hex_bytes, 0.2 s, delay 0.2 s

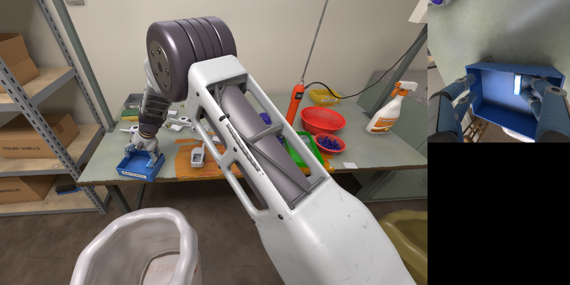R -302 564 557, -38 92 9, 90 39 -21, 82, tips 18 -48 147, 18 50 148, -18 50 148, -18 -50 148. Camera 604, 0 66 76, 100 0 0

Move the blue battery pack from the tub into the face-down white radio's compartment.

7FA8228287587F88225218007A67F180084F7EA8008507EA8007B07EA
